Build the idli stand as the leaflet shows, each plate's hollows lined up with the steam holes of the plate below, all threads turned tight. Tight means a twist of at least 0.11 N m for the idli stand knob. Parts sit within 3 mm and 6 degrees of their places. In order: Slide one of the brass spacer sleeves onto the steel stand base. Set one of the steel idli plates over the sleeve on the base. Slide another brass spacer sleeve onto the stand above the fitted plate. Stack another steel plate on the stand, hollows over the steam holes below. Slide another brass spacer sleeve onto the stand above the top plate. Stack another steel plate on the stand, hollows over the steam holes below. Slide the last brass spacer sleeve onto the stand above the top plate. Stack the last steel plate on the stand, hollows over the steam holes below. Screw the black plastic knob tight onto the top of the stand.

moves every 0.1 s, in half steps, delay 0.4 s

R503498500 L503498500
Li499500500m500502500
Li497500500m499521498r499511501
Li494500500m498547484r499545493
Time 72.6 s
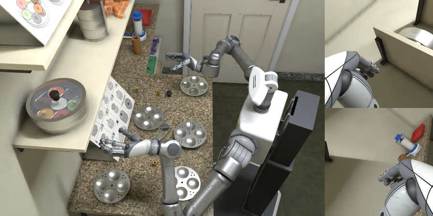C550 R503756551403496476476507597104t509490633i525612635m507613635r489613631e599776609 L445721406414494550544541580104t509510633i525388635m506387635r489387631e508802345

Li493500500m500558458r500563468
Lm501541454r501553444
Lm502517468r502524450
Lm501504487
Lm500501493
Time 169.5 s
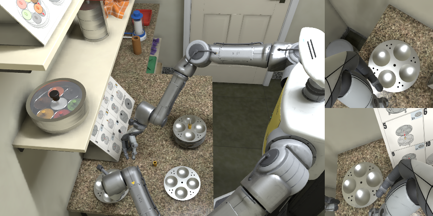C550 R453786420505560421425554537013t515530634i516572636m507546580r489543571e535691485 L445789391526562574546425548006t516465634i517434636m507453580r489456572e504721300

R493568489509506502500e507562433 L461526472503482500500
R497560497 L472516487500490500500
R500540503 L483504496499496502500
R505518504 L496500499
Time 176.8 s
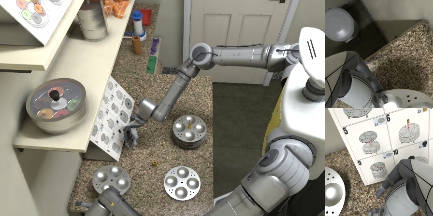C550 R451797443497571430428547551012t515530634i516571636m507547580r489543571e540700493 L426802381502541591508409541000t517459634i518446635m507451568r489454560e505728306

R517502551 L587466537506536487500t504467483
R515502541 L590466542506536487500t504467483
R513502537 L591464548508536488500t504467484
R512502529 L591462551506534490500t504467484
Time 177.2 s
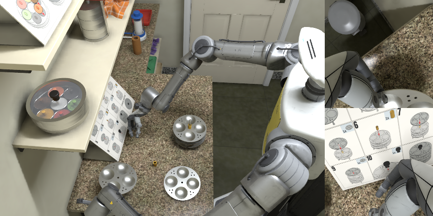C550 R454798459497571430428547551012t515530634i516571636m507547580r489543571e544697501 L433799382511540591502408540000t517459634i518446635m507451568r489454560e504726305

R512502526 L591462556505530491500t504467483
R509498523 L590462561505526491500t504467483e490498515
R509498521 L588464566505522491500t504467483
R508500515 L582466570504520493500t504467483
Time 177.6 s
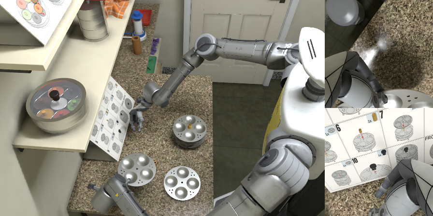C550 R456799470497571430428547551012t515530634i516571636m507547580r489543571e547697506 L454791391539534586503407535000t517459634i518446635m507451568r489454560e505725303

R508500512 L581470574505518494500t504467484
R507500511 L578474579504514495500t504467484
R507498511 L575478585504510495500t504467483
R506498508 L573482588503508497500t505467483
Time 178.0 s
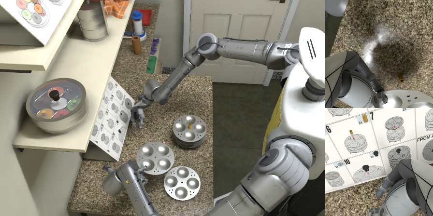C550 R457800474497571430428547551012t515530634i516571636m507547580r489543571e549699508 L473784404555529578504406533000t517459634i518446635m507451568r489454560e504724304

R506496505e498504496 L571486589503508497500t505467483
R506496502e497504495 L567490591503506497500t505467483
R504496501e497508495 L562496591t505467483
R506498502e498510496 L557498590501502498500t505467483
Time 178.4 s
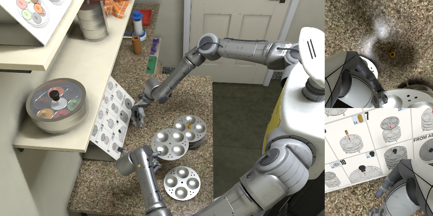C550 R457800477497571430428547551012t515530634i516571636m507547580r489543571e550700509 L488779420562526574504405530000t517459634i518446635m507451568r489454560e502727311

L552500584t505467484
L546502573t505467484
L538502561t505467483
L533504551t505467483
